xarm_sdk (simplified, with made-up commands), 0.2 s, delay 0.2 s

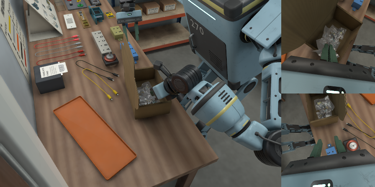R 345 -211 164, 8 52 -85, 98 -18 -1, 40. L 383 104 118, 17 -59 -79, -97 -23 -3, 3. Base. Camera 684 603 729, -30 -62 -73, -91 42 2
right.set_servo_cartesian([345.1, -210.6, 163.8, -179.0, -31.8, 79.3])
right.set_gripper_position(312)
left.set_servo_cartesian([383.0, 104.0, 117.6, -177.6, -38.0, -78.1])
left.set_gripper_position(26)
base.move(0.0, 0.0, 0.0)

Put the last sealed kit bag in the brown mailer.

right.set_servo_cartesian([344.9, -210.6, 163.8, -179.0, -31.9, 79.3])
left.set_servo_cartesian([382.9, 40.9, 56.7, -179.0, -34.4, -77.4])
left.set_gripper_position(38)
base.move(0.1, 0.0, 0.0)
